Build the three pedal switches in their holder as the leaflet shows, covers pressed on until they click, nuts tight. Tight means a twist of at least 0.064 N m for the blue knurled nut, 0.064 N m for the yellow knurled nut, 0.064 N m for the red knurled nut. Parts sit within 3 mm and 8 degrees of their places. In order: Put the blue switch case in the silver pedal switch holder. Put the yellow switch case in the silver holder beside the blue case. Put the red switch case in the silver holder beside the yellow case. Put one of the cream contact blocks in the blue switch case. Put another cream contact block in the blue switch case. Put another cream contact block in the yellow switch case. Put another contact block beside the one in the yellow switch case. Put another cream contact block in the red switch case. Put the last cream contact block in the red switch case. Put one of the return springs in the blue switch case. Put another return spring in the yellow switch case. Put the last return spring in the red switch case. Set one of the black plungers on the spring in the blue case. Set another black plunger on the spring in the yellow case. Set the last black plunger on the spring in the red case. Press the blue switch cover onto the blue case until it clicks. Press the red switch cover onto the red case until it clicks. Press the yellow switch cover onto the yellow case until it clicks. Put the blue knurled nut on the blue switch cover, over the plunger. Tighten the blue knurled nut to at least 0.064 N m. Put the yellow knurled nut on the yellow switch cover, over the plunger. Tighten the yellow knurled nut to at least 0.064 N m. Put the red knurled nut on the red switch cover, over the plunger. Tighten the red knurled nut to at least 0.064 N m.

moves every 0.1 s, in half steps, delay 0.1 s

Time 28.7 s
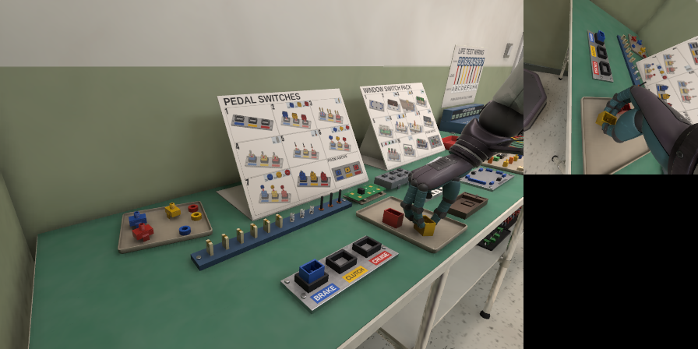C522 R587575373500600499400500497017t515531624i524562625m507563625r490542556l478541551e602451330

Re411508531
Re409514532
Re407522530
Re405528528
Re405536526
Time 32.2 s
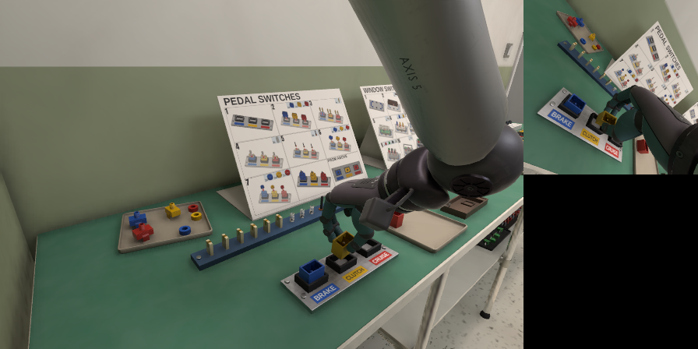C522 R536568345504597524442483579017t515531624i524562625m507563625r490543556l478541551e500455294

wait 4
R504500500
hold
hold
hold
Re488512490
R502504500500502500500e463542467
Re444572444
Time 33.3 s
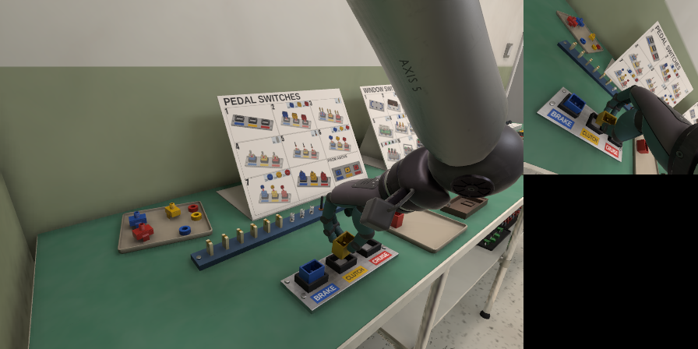C522 R536568345504597524442483579017t515531624i524562625m507563625r490543556l478541551e500456295

R500506498t502521492e437592432
R500504500e443596432
R502504500e458586444
R502504500e468578449
R498502498e474568447
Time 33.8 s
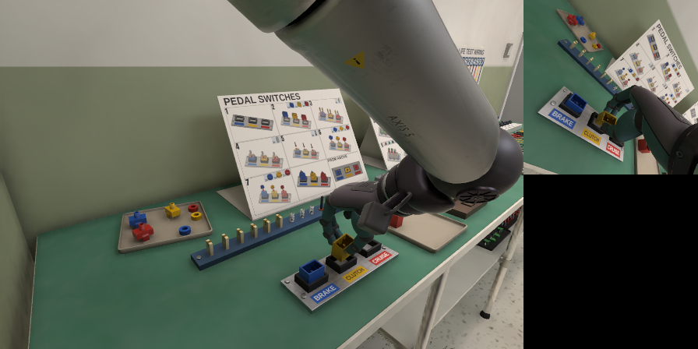C522 R536569345504597524442483580017t515531624i524562625m507563625r490543556l478541551e489473282

R496500496500498500500e480558453
R498502494498500500500e489536468
R502504496492500500500e498514494
R504504500486500503500e505492520
R506502506480500503500
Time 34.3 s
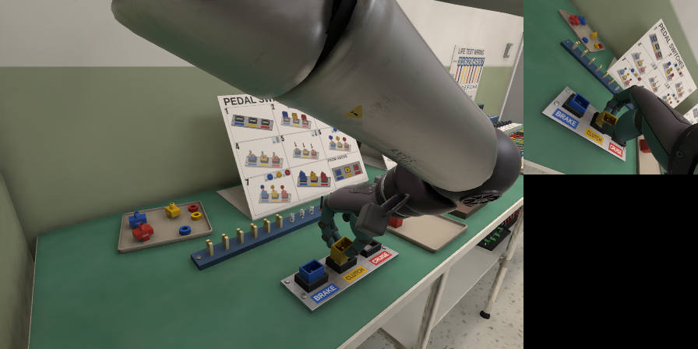C522 R535570344504598521442485580017t515531624i524562625m507563625r490543556l478541551e485483274

R506504508478500505500
R506504510476500505500
R504506510476500505500
R504508508480500503500
R504512508486500501500
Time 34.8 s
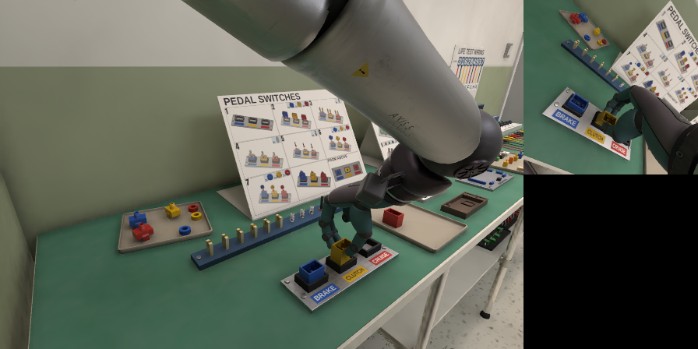C522 R536571346501600505442496582016t515531624i524562625m507563625r490543556l478541551e488478284

R504514504492500500500
R502516504
R502516502
R500514500
hold
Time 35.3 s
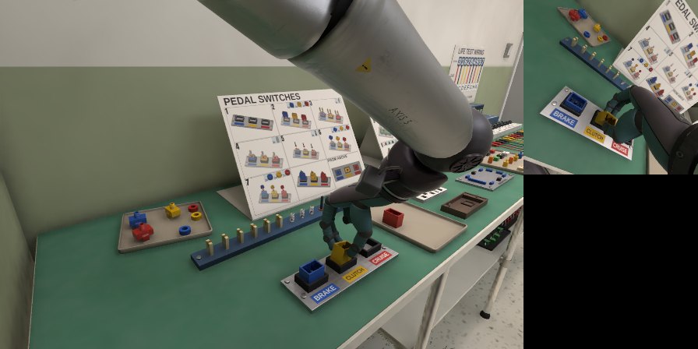C522 R537573347500600500443500582017t514530624i524561625m506562625r490543556l478541551e489478288

hold
hold
R498498496
R498484496
R498470496
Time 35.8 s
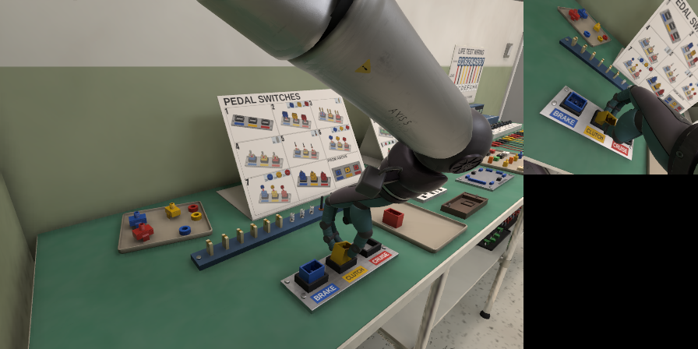C522 R537572347500600500443500582017t514530624i524561625m506562625r490543556l478541551e489478288

R500460498
R502466500
hold
hold
hold
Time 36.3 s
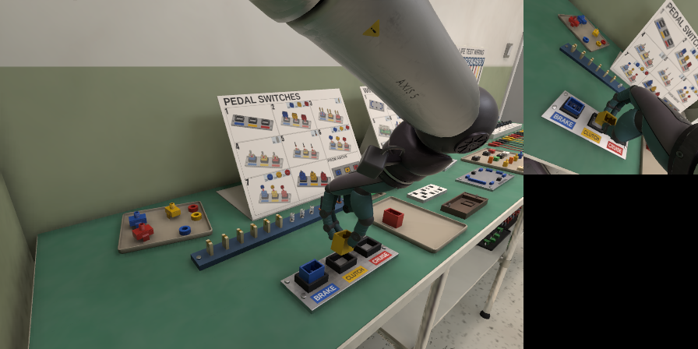C522 R536567347501600500442500582017t515530624i524562625m507562625r490543556l478541551e490473286

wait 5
R502484500
R502464500t504522493m499490496
R496438506
R493420514
R485408525
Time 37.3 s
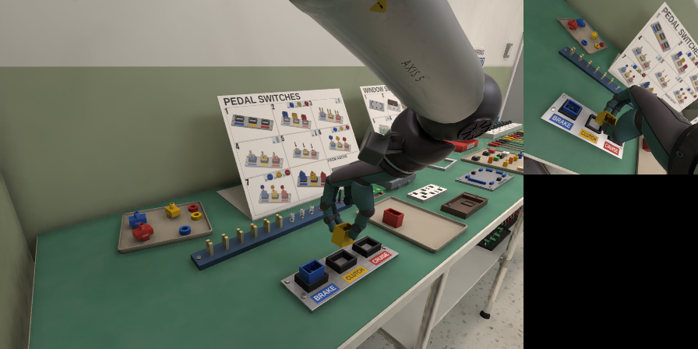C522 R536562347501600500442500582017t515530624i524562625m506562625r490543556l478541551e491468284

R481402531e518434459
R479406533e516446459
R481416531
R485434525
R491452518
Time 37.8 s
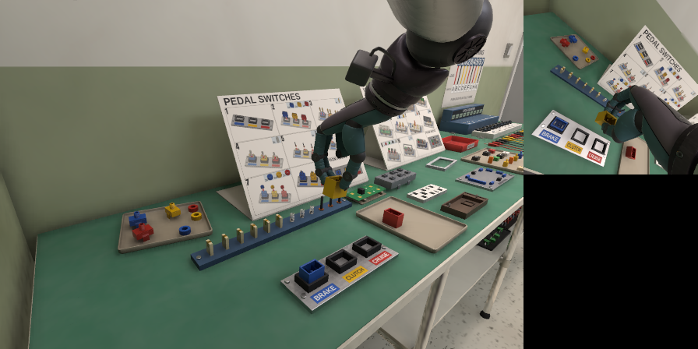C522 R532542353500600500442500582017t515530624i524562625m506562625r490543556l478541551e494455276

R494472510
R500486504
hold
R502498500
hold
